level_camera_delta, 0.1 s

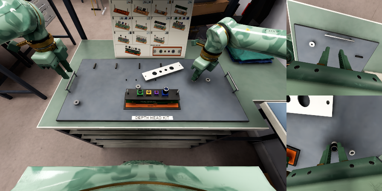R 257 410 364, 0 100 1, 76 0 65, 20. L -320 344 326, -1 100 -1, 2 1 100, 29. Base. Head 0 58. Camera 452, 0 85 53, 100 0 0

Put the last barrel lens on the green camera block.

R483474493500480500480 L500500500 E500499
